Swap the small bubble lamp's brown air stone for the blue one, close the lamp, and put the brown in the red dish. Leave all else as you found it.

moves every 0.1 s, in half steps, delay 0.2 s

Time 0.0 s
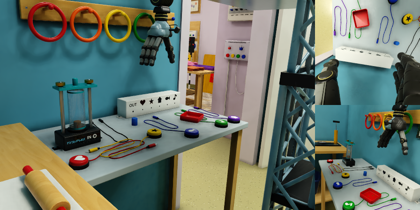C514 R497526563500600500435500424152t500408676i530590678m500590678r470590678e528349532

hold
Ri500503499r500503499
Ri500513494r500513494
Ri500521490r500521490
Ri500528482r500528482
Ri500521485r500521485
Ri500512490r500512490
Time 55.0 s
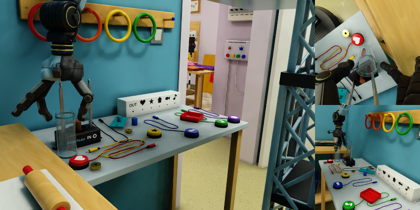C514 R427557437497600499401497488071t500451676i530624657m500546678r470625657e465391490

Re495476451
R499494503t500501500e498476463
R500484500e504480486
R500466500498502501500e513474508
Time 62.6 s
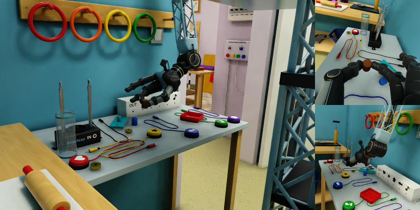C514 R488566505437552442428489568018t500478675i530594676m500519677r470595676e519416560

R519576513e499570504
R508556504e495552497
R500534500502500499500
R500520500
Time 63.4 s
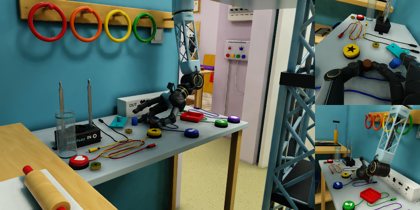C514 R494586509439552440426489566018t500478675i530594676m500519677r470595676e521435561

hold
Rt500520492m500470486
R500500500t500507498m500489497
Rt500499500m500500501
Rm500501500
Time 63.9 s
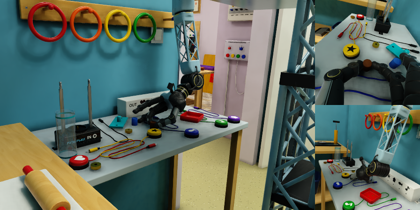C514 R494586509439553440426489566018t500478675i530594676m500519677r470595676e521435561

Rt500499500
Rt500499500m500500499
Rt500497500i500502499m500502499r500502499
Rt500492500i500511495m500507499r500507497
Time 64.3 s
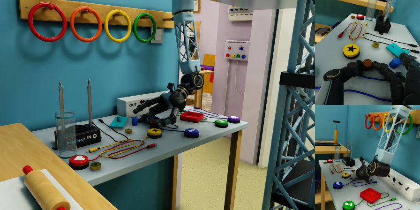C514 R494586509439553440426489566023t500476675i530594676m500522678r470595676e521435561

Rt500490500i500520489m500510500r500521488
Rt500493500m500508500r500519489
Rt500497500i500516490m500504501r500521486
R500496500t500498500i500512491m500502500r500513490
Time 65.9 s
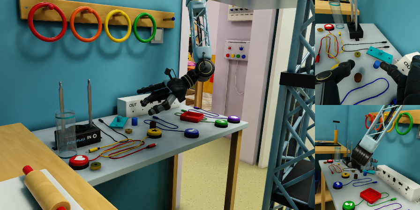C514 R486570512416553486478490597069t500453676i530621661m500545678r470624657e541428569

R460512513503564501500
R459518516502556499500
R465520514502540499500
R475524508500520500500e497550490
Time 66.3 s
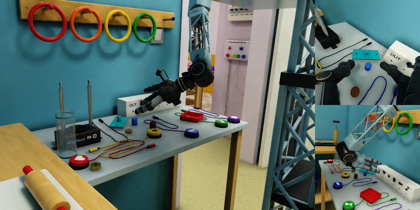C514 R478571516419553525523490597069t500453676i530624657m500545678r470624657e543444569

R489520504501508502500e501532496
R496514501e501520497
R498506501e499508498
hold
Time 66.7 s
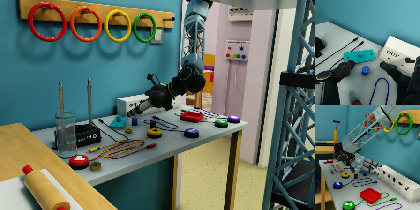C514 R474575518423553537537490592069t500453676i530625657m500545678r470624657e542452567

hold
R500502500
R500516500t500504500m500496500
R500530500t500507500m500493500
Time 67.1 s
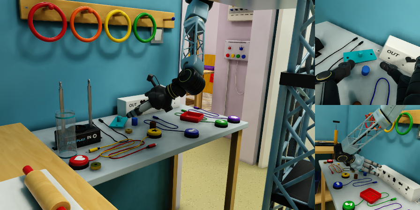C514 R474576518423552537537490592069t500453676i530625657m500545678r470624657e542452567

R500536500t500511500m500490500
R500534500t500512500m500489500
R501528502t500512500m500489500e503522497
R502520499t500512500m500489500e506514500
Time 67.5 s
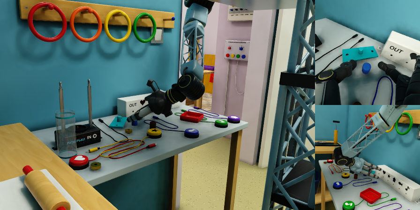C514 R474583518423552537537490592052t500461676i530625657m500537678r470624657e541457566

R503512501t500512500m500489500
Rt500512500m500489500
R500502500t500511500m500489500
Rt500502499i500499501m500497499r500499501
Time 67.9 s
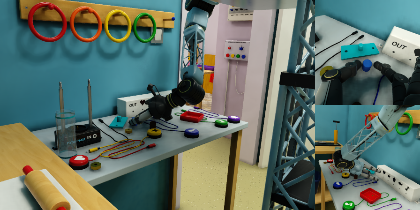C514 R474586519423552537537490592026t500474676i530625657m500524678r470625657e542460566

Rt500506497i500496504m500490496r500496504
Rt500510495i500493506m500481492r500493506
Rt500513495i500492506m500480492r500493506
Rt500513495i500490508m500480492r500492506
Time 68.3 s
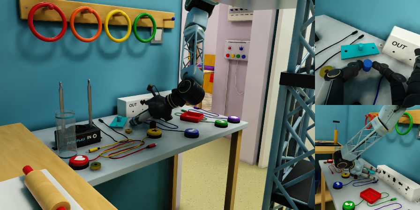C514 R474586519423552537537490592020t500477675i530622660m500521677r470623659e542460566

Ri500493505r500492506
Ri500496503r500492506
Rr500492506
Rr500492505
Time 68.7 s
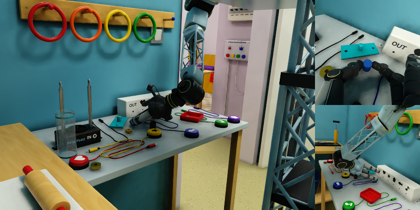C514 R474586518423553537537489592019t500477675i530609670m500520677r470615664e541460565

R500502500498500501500i500500499r500492505
Ri500499500r500492505
Rr500492505
Rt500511497i500494503m500483494r500492505
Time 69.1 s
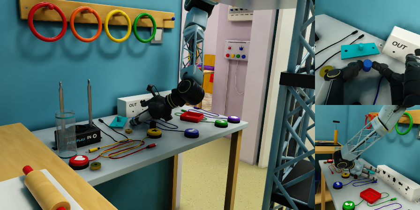C514 R474586518423553537537489592019t500478675i530607670m500520677r470606670e542460565

Rt500507498i500492504m500490497r500493504
R500494500t500505499i500492504m500492498
R500486500t500506498i500493503m500491497r500498501
R496472495500498500500i500494503m500491497r500499500
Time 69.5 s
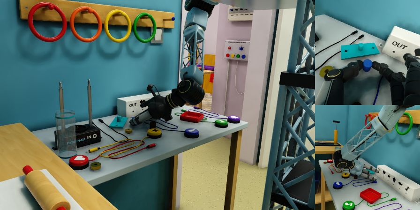C514 R474585518423553537537489592020t500477675i530601674m500521678r470598675e542459566

R490452489500494500500t500506498r500499500
R481432479500486500500r500499500e485438507
R471416469500474500500r500498501e477408507
R467412464500462500500e470382506
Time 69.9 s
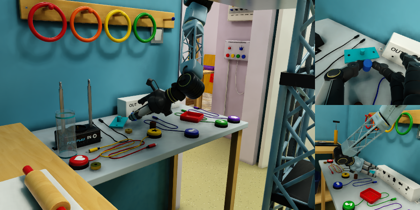C514 R472576516422553533532489594020t500477675i530595676m500521678r470597676e540451567

R465414463500452500500t500507497m500489496e470370499
R464418461498448501500t500509497m500487495r500499500
R462418462498446501500t500510497m500485495
R461420458500446500500t500511496m500483493e481372479
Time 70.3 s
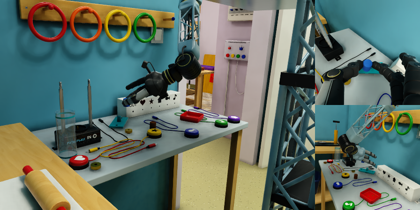C514 R464558508415553508502489599020t500477675i530595677m500521677r470595676e534425567

R458420455500448500500t500513496m500481493e486380475
R453420448498458501500t500513495m500480492e480392471
R445418440498470501500t500514495e469406462
R437420430500482500500t500511496m500483494e455422454
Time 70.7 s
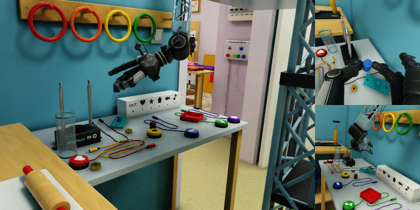C514 R456541498418553478468489594019t500478675i530595677m500520677r470595676e529401561

R435426422t500507498i500499500m500489497r500499501e443430447
R433440417500496500500t500505498m500491497e430448441
R427458412r500499500e421468438
R428486416i500501500e416498443
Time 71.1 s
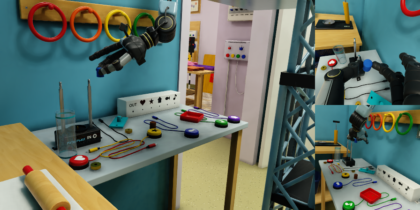C514 R442526482420553472461489591020t500478675i530594677m500521678r470594677e517386550

R442522431t500507498m500490497e421534457
R462560456t500508498m500488496r500501500e434570478
R483592480t500510497m500486495r500501500e451600497
R497612497t500511496m500483494e465618509
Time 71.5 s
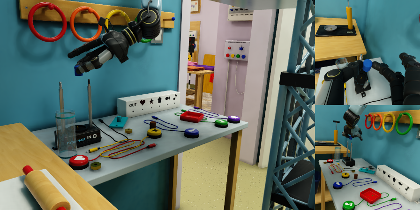C514 R430529467420553471460489591020t500477675i530595677m500521678r470594676e501391541

R503624501t500512496m500481493e475628513
R503620501t500514495m500479492e482624508
R500608500e486608502
R503586501e491584499
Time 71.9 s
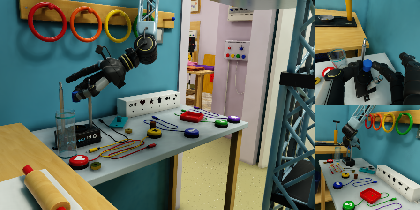C514 R429554467420552471460490591019t500478676i530595677m500520677r470595676e495417543

R503560501e492558496
R501534502e497532497
R500516500t500509497i500499500m500486495
R500506500t500505498m500492497r500499500
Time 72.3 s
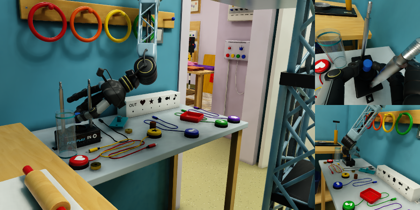C514 R429568467420552471460489591019t500478675i530595677m500520677r470595676e494430543

hold
Rm500491497
Rr500501500
hold
hold
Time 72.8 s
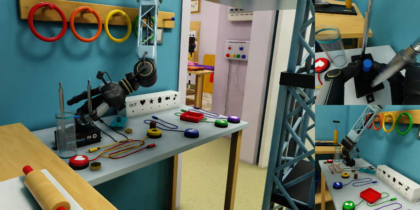C514 R429569467420553471460489591020t500477676i530594677m500521678r470595676e493431543

R499502498
R499506498
R500510500
R500508500
R502504499
hold
